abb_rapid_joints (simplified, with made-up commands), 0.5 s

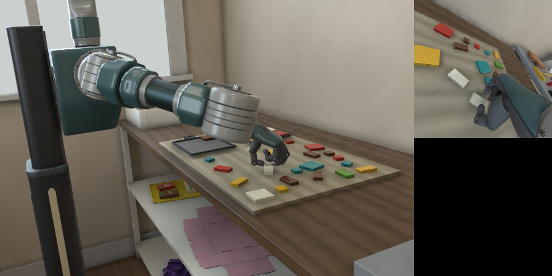R joints 68 60 -84 127 36 -92 101, 475 -210 27, 0 1 -100, 84 -55 0, 15, tips 17 26 106, 17 68 107, 6 43 74, -10 40 66, -21 39 60. Torso joints 642. Base. Camera -97 -1101 400, 38 89 -25, 91 -41 -7
MoveAbsJ [67.6,60.0,-84.3,126.8,36.4,-92.3,100.8], v10, fine, tool0;
g_MoveTo 14.6;
Set_thumb [17.2,26.0,106.5];
Set_index [17.2,67.6,107.5];
Set_middle [6.3,43.4,74.4];
Set_ring [-9.8,40.1,66.0];
Set_little [-21.4,38.9,59.7];
Set_torso [642.5];
Set_base [0.0,0.0,0.0];

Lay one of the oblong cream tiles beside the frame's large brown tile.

MoveAbsJ [66.4,59.5,-84.9,126.1,35.0,-91.5,101.4], v30, fine, tool0;
g_MoveTo 14.4;
Set_thumb [16.9,26.1,106.6];
Set_index [16.6,67.6,107.4];
Set_middle [6.2,43.5,74.7];
Set_ring [-9.9,40.1,66.6];
Set_little [-21.1,38.9,59.7];
Set_base [-0.1,-0.2,0.0];
